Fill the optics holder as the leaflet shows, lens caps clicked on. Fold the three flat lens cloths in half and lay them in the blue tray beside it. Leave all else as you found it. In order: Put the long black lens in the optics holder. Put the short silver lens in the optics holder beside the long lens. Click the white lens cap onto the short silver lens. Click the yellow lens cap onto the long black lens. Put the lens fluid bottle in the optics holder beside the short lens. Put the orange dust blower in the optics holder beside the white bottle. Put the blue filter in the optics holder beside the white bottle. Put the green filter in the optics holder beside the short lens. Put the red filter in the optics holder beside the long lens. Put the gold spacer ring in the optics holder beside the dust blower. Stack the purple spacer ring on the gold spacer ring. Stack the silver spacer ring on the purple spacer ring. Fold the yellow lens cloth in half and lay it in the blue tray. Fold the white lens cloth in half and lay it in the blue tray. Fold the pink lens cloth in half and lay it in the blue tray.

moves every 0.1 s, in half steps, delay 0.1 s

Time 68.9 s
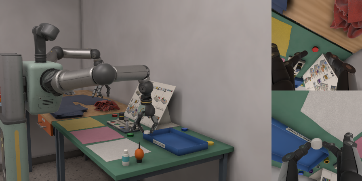C510 R512623648503599509404501528030t500475645i523584643m500523647r477578645e465540585 L443609810518597487558500582051t500535645i523398629m500466647r477398629e355531820

R472490584500480500500
R472488586500478500500
R472488586502478500500
R473488588502480500500e525472565
R472490584500480500500e524472569
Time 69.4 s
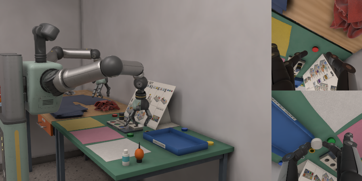C510 R504621671501599510400500508030t500475645i523584643m500523647r477578645e472533600 L443609810518597487558500582051t500535645i523398629m500466647r477398629e355531820

R474488584500480500500e522478571
R474490584502480500500e520484572
R474492584502480502500e516484572
R475492579502482500500
R475494577500486500500
